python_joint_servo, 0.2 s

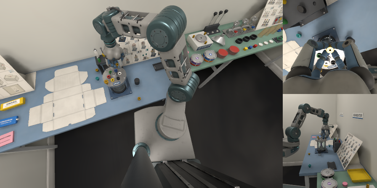R joints 19 -73 25 87 0 68 -163, 464 290 204, 0 0 -100, -80 -60 0, 19, tips 0 -19 158, 20 0 157, 0 20 157, -19 0 158. Torso joints 589. Base. Camera -1 160 757, 40 -3 -92, -6 -100 0
arm.servo_j([0.323, -1.272, 0.440, 1.523, 0.001, 1.181, -2.839])
arm.gripper.move(0.019)
arm.move_thumb(0.000, -0.019, 0.158)
arm.move_index(0.020, 0.000, 0.157)
arm.move_middle(0.000, 0.020, 0.157)
arm.move_ring(-0.019, 0.000, 0.158)
torso.move(0.589)
base.move(0.000, 0.000, 0.000)

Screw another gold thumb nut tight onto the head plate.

arm.servo_j([0.325, -1.274, 0.448, 1.530, 0.001, 1.167, -2.838])
arm.gripper.move(0.005)
arm.move_thumb(0.000, -0.007, 0.152)
arm.move_index(0.002, 0.001, 0.148)
arm.move_middle(0.000, 0.000, 0.147)
arm.move_ring(0.000, 0.001, 0.148)
